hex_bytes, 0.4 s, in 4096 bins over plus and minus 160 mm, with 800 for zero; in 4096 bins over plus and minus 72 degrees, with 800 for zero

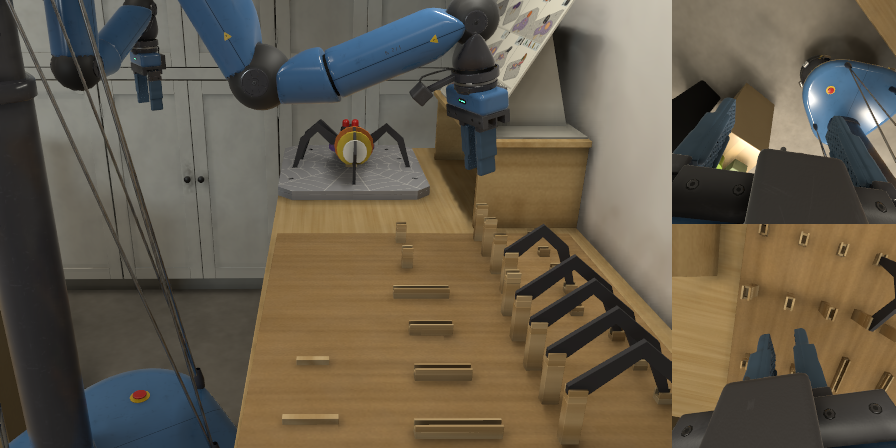R 227 300 978, 15 99 8, 41 1 -91, 22. L -469 344 1636, 0 100 1, 55 1 -84, 94. Base. Camera 470, 0 38 92, 100 -1 0

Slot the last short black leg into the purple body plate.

849CEA88D79C820A03C35800800800800800800000800800800
